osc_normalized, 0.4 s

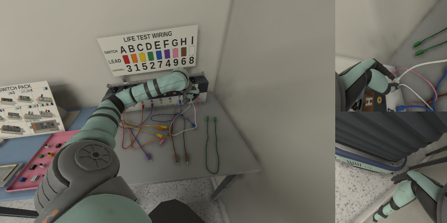R 57 -299 383, -21 -43 -88, 50 72 -47, 81, tips 13 -10 103, 18 89 104, 3 90 105. L 573 308 955, 12 27 -95, -91 42 0, 2, tips 12 -28 104, 14 -47 105, 6 -38 53. Base. Head 41 37. Camera 138 58 1346, 51 52 -69, 65 -76 -10

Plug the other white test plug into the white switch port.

[0.000, 0.000, 0.000, 0.000, 0.000, 0.000, -1.00, 0.000, 0.000, 0.000, 0.000, 0.000, 0.000, 0.000, 0.000, 0.000, 0.262, -0.013, 0.078, -0.032, 0.038, -0.351, 1.00, 0.000, 0.000, 0.000, 0.000, 0.000, 0.000, 0.000, 0.000, 0.000, 0.000, 0.000, 0.000, 0.000, 0.000]
